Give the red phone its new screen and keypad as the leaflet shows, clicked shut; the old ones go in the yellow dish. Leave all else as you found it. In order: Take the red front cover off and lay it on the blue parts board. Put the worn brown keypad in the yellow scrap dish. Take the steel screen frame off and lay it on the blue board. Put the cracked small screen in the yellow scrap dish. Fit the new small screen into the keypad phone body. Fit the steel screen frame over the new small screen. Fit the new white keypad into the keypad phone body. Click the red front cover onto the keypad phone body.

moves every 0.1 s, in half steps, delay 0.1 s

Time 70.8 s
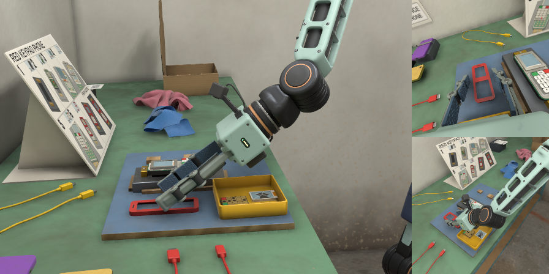C516 R482584465419559497497500600062e577480515

hold
hold
hold
R498500499499500502477
hold
R500500500500500500500
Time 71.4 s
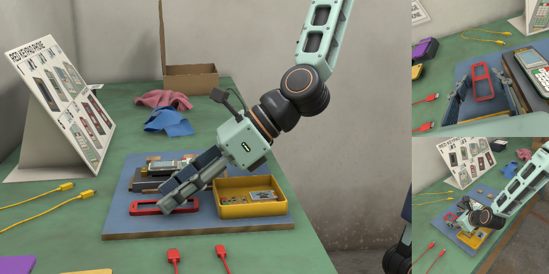C516 R482585465419559497497500600056e576481515

hold
hold
hold
hold
hold
R500488500
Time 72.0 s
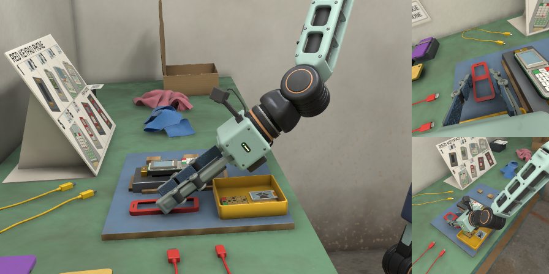C516 R482585465419559497497500600049e576481515

R500474500
R502452501
R501438507
R505438530
R509452557
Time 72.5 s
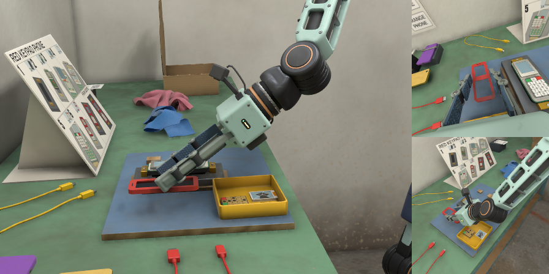C516 R483572467419559497496500600049e579470519

R513474579
R514490593
R517498597
R514500589
R509510564
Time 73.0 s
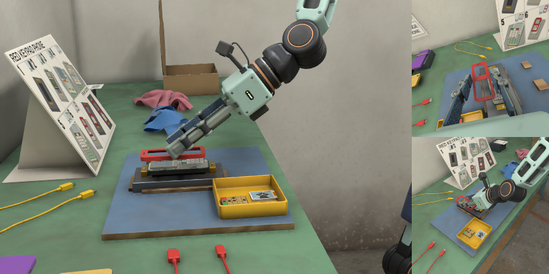C516 R487568491419558497496500600049e580458534

R506522535
R503526515
R500520504502502501500
R500512500
hold
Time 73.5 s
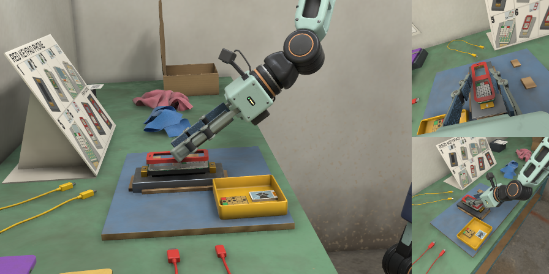C516 R487573496419558498497500600049e578461536

R500500500
hold
hold
R502502501500498500500
R502506501497498501500
R500508500
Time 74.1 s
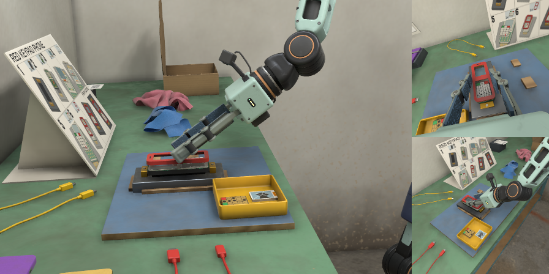C516 R487574496419558497496500600049e577461536

R500510500
R500508500
R500506500
R500506500
R500506500
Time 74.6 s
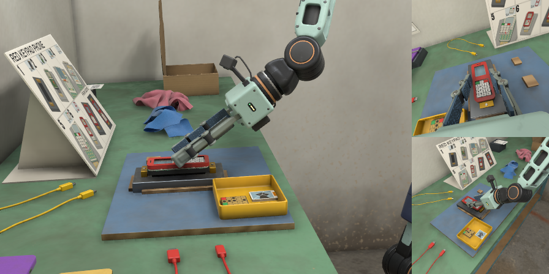C516 R487576496419558496496501600049e576463536

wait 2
R500506500
R500510500
R500514500
R500518500501500498500
hold
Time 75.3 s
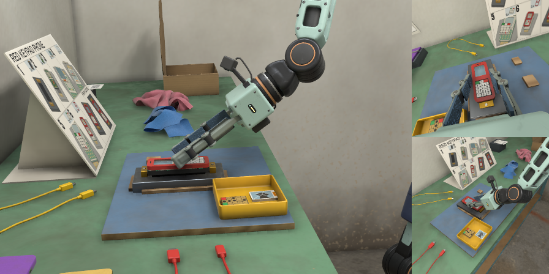C516 R487576496418557496496501600049e576464536

R500520500
hold
hold
R500514500
R500508500
R500502500
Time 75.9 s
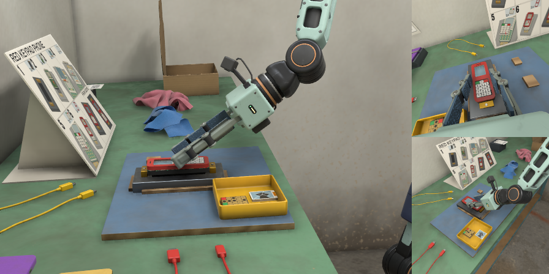C516 R487576496418557497496501600049e576463536

R502498501e505492494
R502496501
hold
R500498500
hold
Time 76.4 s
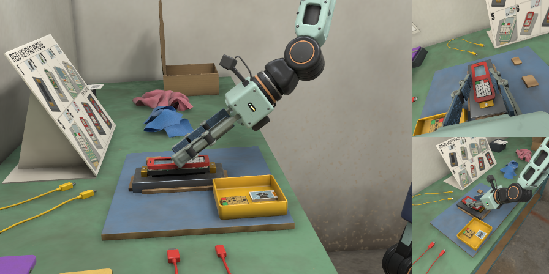C516 R487575496419558497496500600049e577462536

hold
R500496500
R500494500
R500494500
R500494500
hold
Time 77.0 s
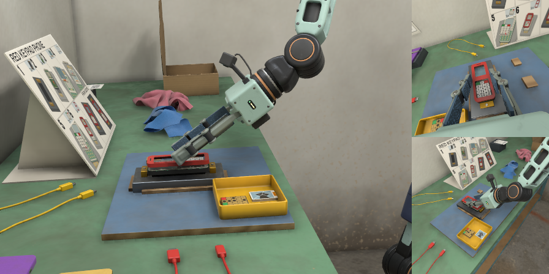C516 R487574496419558497496500600049e577461536

hold
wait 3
R500502500
R500504500499500502500
R500506500
R500508500
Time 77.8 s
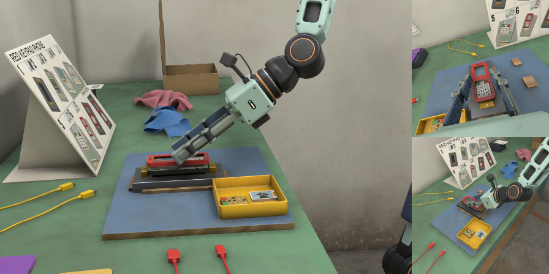C516 R487575496418557497496501600049e577462536

R498506499
R500504500
R500504500
R500506500
hold
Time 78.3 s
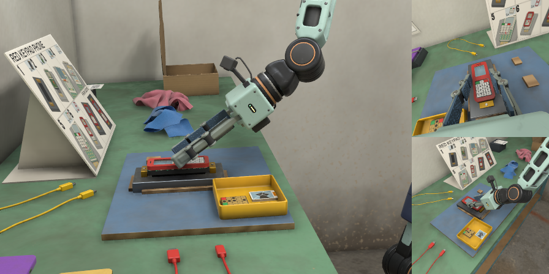C516 R487576496418557496496501600049e576463536

hold
R500506500
R500510500
R500516500
R500520500
R500522500
R500524500
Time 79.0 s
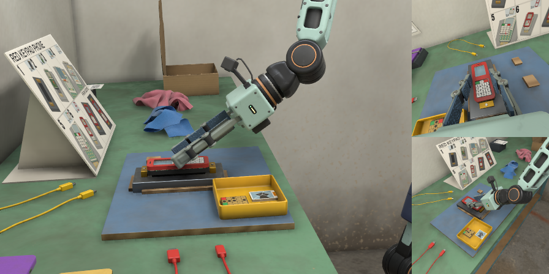C516 R487576496417556496496501600049e576464536

hold
hold
R500516500
R500510500
R500502500500500496500
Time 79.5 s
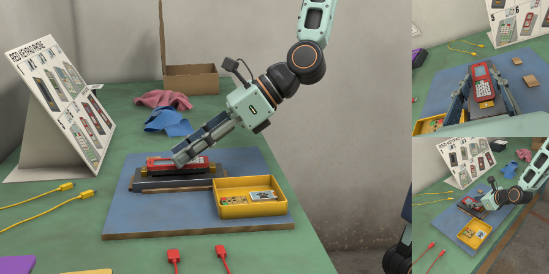C516 R487576496417556496496501600049e576464536

R500498500
R500496500
hold
hold
hold
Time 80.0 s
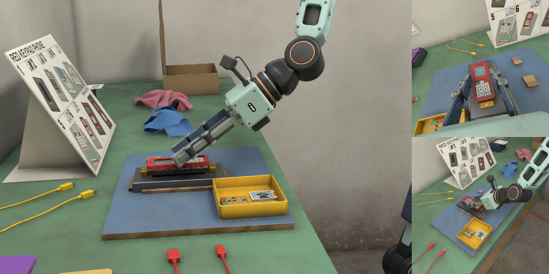C516 R487575496418558497496501600049e577463536

R501496498501500503500
R503492499
R503492499501500503500
R500492500
hold
R500498500
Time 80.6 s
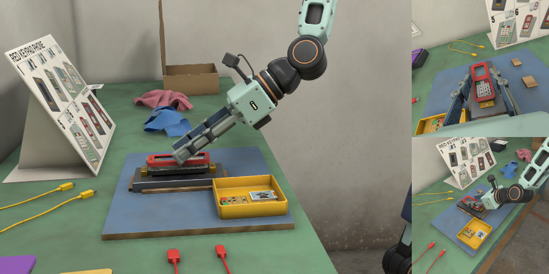C516 R488574496417556497496500600049e577462536

hold
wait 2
R497502501
R497506501
R500508500
R500508500
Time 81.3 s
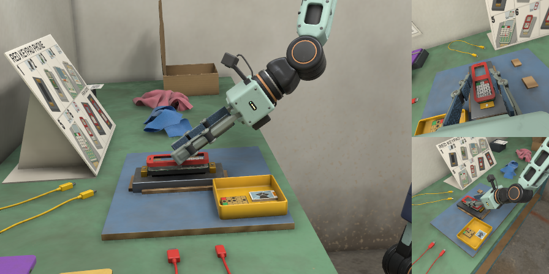C516 R487575496417556497496500600049e577462536

R500506500
R500506500
R502506501
R502506501
hold
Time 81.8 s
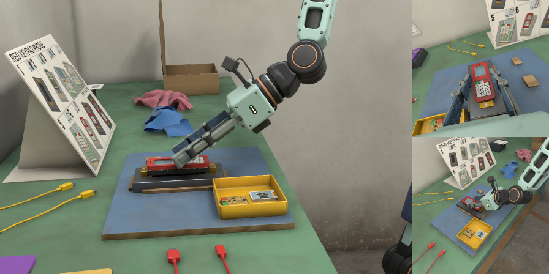C516 R487576496417556497496500600049e576464536

hold
R500508500
R500514500
R500518500
R500524500
R500526500
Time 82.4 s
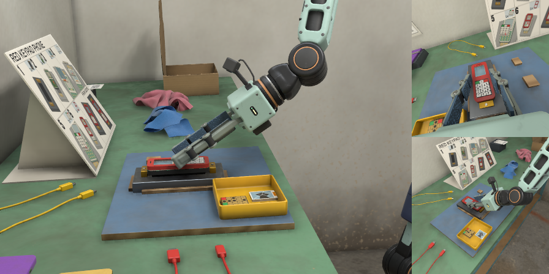C516 R487576496416555497496500600049e576465535

R500528500
hold
hold
hold
R500518500
R500512500
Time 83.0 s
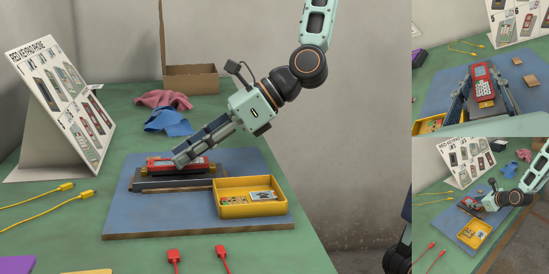C516 R487577496416554497497500600049e575465535

R500504500
R500498500499500497500
R500496500
hold
hold
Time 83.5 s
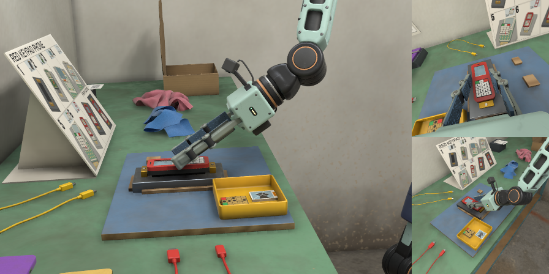C516 R487576496417556497497500600049e576464536

R500498500
R500500500500500500513
hold
hold
hold
hold
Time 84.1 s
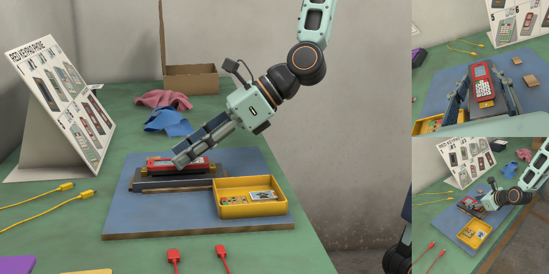C516 R487576496417556497497500600062e576464536

hold
R502488501
R503472499
R505456498
R512446499
R524436501
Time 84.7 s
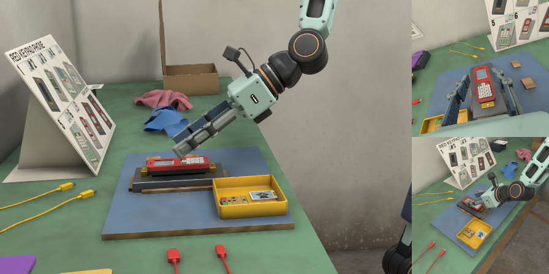C516 R489568495417556497496501600062e580457537

R535428503
R542430502
R540438501
R531454501
R521470500
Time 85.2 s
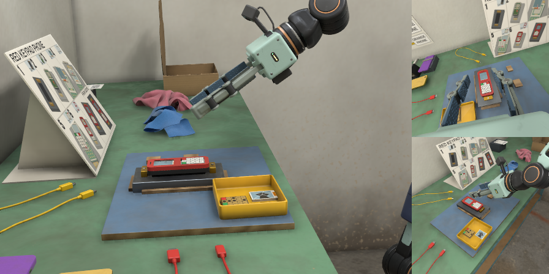C516 R499551496417556497496501600062e591442539

R510486498
hold
hold
hold
hold
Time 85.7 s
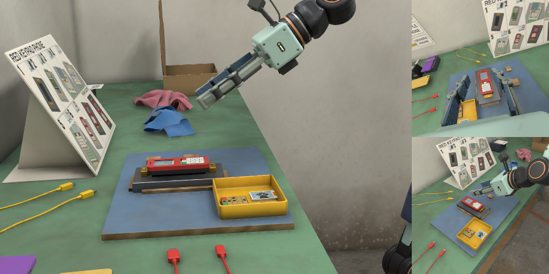C516 R500549496417556497496500600062e593440539

hold
hold
hold
hold
hold
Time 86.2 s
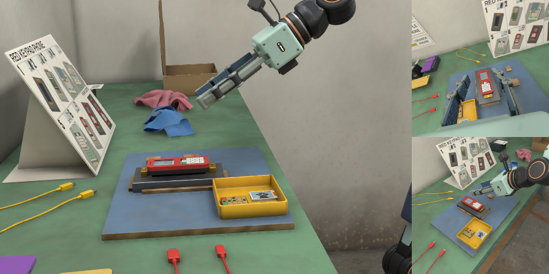C516 R500549496417556497496500600062e593440539

done
